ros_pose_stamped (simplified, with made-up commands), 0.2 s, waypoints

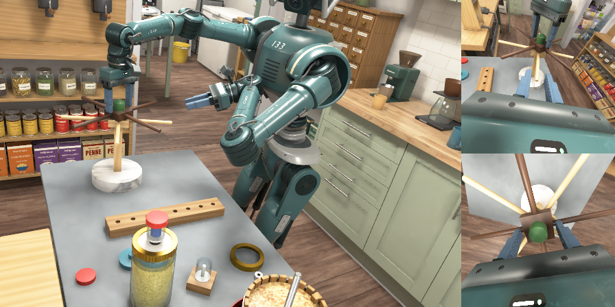R 581 15 1070, -1 0 -100, 75 66 -1, 68. L 370 38 1093, 93 -10 -36, -11 -99 0, 27. Base. Camera 637 1122 1518, -33 -82 -46, -94 29 16
right_pose: {position: {x: 0.5809, y: 0.0147, z: 1.0699}, orientation: {x: -0.410, y: -0.912, z: 0.004, w: 0.005}}
right_gripper: {position: 0.0683}
left_pose: {position: {x: 0.3701, y: 0.0384, z: 1.0934}, orientation: {x: 0.823, y: -0.046, z: 0.566, w: 0.032}}
left_gripper: {position: 0.0266}
base: {forward: 0.0000, left: 0.0000, turn_left: 0.000}

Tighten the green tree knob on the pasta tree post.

right_pose: {position: {x: 0.5809, y: 0.0147, z: 1.0759}, orientation: {x: -0.414, y: -0.910, z: 0.003, w: 0.006}}
left_pose: {position: {x: 0.3706, y: 0.0381, z: 1.0927}, orientation: {x: 0.822, y: -0.052, z: 0.566, w: 0.034}}
base: {forward: -0.0005, left: -0.0003, turn_left: 0.000}
